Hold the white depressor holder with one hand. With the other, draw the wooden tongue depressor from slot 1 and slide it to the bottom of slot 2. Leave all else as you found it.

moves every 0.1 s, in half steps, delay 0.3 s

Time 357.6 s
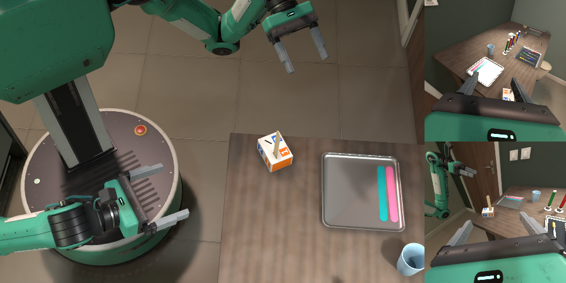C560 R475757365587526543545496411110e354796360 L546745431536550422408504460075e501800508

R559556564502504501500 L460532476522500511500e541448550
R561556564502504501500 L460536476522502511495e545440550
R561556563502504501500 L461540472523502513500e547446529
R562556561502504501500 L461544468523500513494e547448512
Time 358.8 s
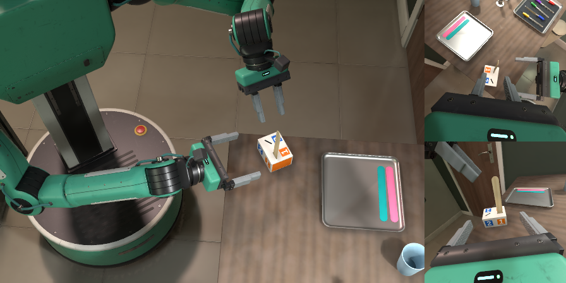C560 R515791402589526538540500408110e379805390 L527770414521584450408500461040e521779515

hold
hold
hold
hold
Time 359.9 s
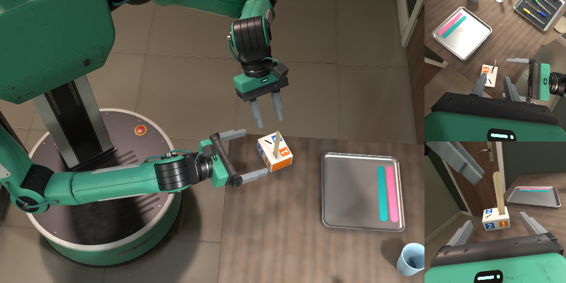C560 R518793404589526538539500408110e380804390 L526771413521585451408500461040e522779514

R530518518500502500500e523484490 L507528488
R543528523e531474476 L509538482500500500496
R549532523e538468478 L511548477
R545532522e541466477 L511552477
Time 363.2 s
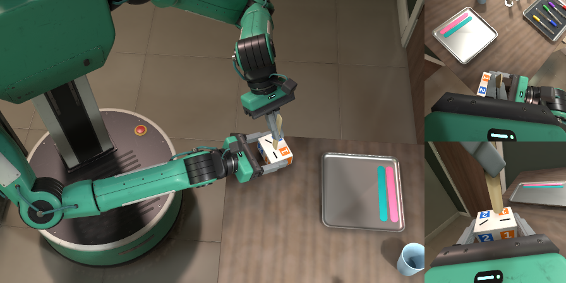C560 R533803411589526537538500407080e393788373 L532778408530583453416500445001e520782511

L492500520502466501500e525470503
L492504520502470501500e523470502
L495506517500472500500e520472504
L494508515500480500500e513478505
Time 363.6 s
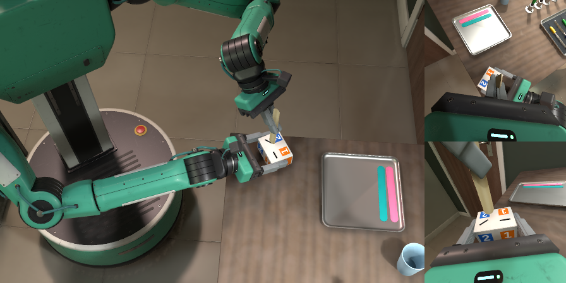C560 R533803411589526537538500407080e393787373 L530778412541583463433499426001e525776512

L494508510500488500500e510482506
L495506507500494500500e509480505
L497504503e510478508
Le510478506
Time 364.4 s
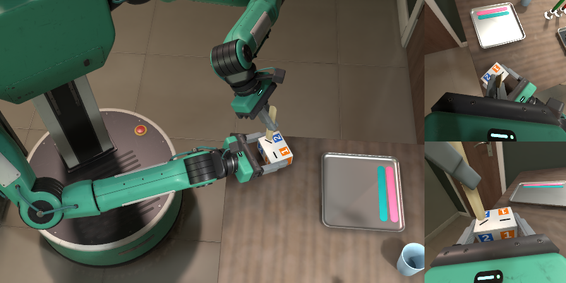C560 R533803411589526537538500407080e393788373 L530780415546583470446499416001e530767515

L498500499
L498504499e506486502
L498506499e508478501
L498506499e508478501
L497504501e505486504
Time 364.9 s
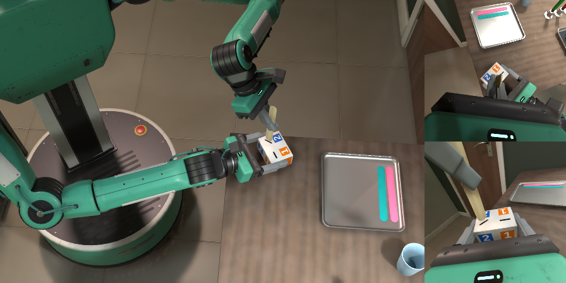C560 R533803411589526537538500407080e393788373 L530781415546583470446499416001e531765515

Le502492505
L499500504
hold
L499500502
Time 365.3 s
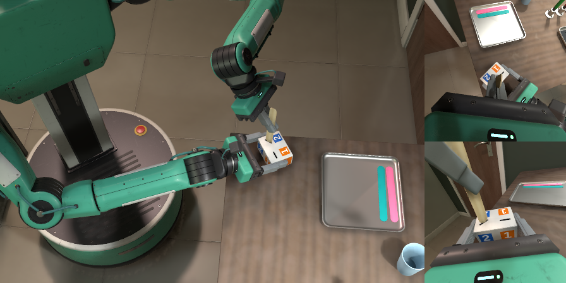C560 R533803411589526537538500407080e393788373 L530782415546583470446499416001e532762516

L500500504
L500502504
L499504502503498499500
L497508501
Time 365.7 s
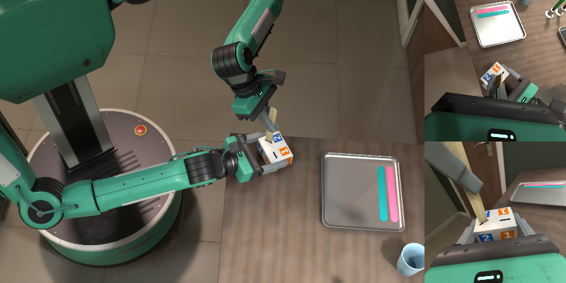C560 R533803411589526537538500407080e393788373 L530782415546583469446499416001e532761517

L498514499503500499500
L500512500
L497508501
L497510501
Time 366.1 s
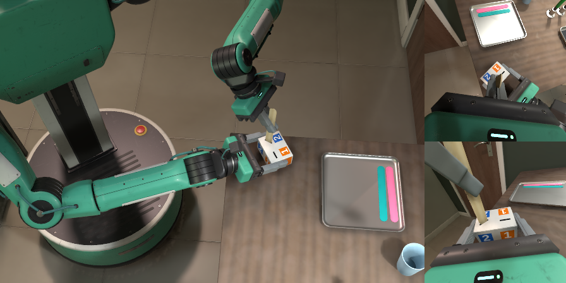C560 R533803411589526537538500407080e393788373 L530784415546583470446499416001e532762517

L499510502
L499508502
L499508502
L499510502
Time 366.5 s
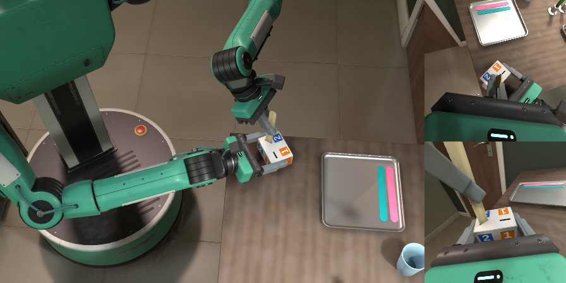C560 R533803411589526537538500407080e393788373 L530787415546583470446499416001e531763517

L499510502
L499510502
L499510502
L499510502
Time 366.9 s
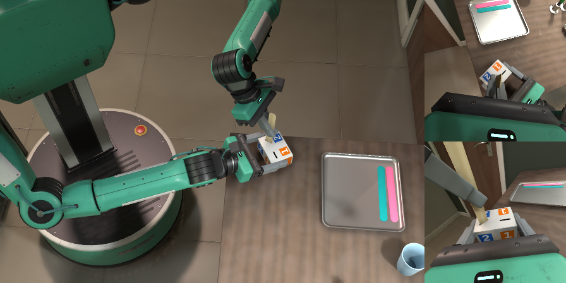C560 R533803411589526537538500407080e393788373 L530789415546583470446499416001e531763518

L499510502
L499508502
hold
hold
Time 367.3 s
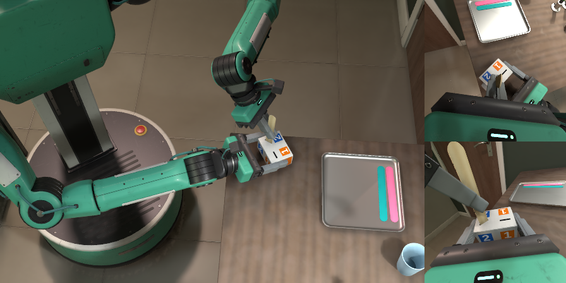C560 R533803411589526537538500407080e393788373 L530791415546583469446499416001e530764519

L498498499500500500500
hold
hold
hold
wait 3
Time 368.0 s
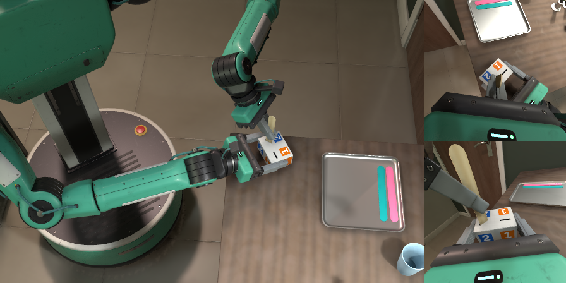C560 R533803411589526537538500407080e393788373 L530791415546583470446499416001e530764519

hold
L497498501500500500529
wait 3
R498500499498500499530 L497494501
L497484501501500498500
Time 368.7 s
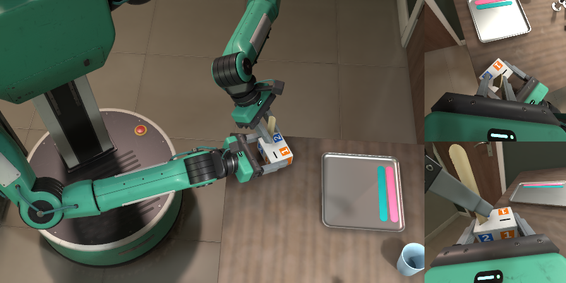C560 R533803411589526537538500407080e393788373 L530791415546583470446499416030e530764519

L497468503
L495442502
R493494502 L494416504e522474476
R480492496 L492396505e538440474
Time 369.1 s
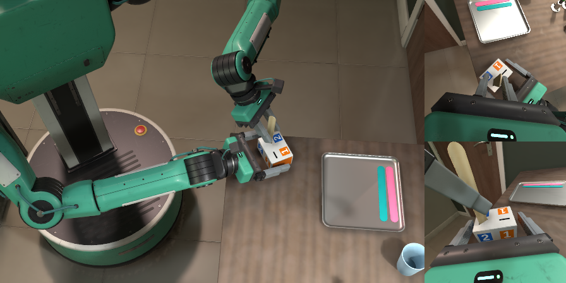C560 R533803411589526537538500407110e393787373 L530788415546583470446500416030e531763518

R464488488 L490390505e546412475
R442478477 L490394505e540406479
R425470471 L492408505e529420481
R418464468 L494432504e518442488
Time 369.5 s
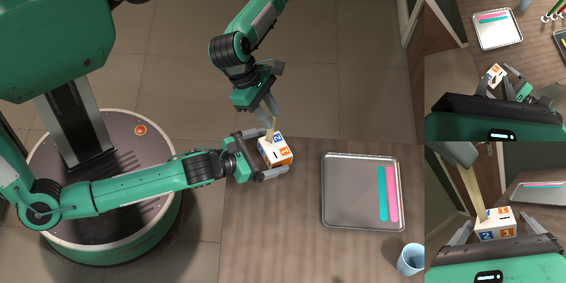C560 R530802410589526536538500407110e390789371 L528768416547583470446500416030e538752513

R424460470502500501500 L495454502e511462494
R442464479 L497476501
R462476487
R483488495
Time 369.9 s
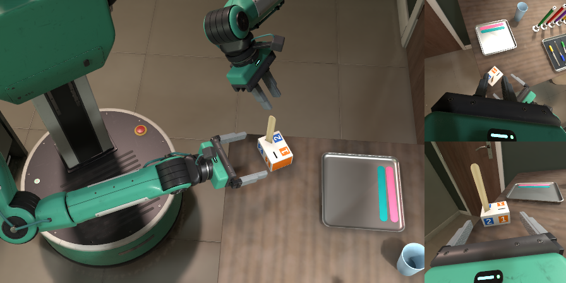C560 R514796403589526536538500407110e375793365 L527754417547583470446500416030e543739510

hold
hold
hold
hold
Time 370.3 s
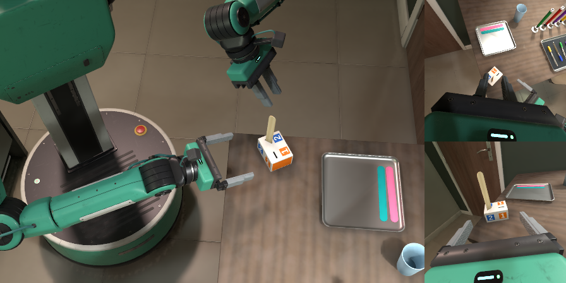C560 R509793401589526536538500407110e371793363 L528753417546583470446499416030e543738510

hold
hold
hold
hold
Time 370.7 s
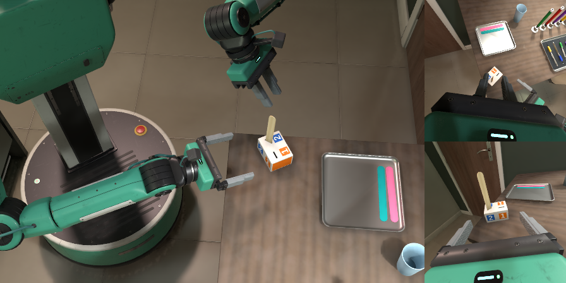C560 R509793401589526536538500407110e371793363 L527753417546583470446499416030e543738510

hold
hold
hold
hold
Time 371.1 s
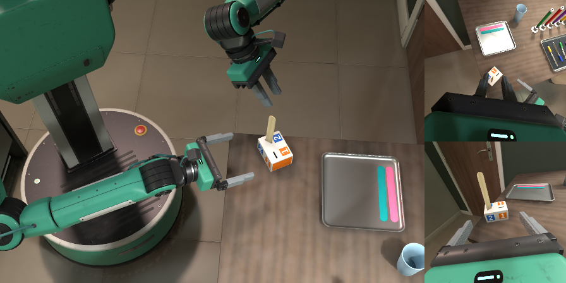C560 R509793401589526537538500407110e371793363 L528753417546583470446499416030e543738510

done
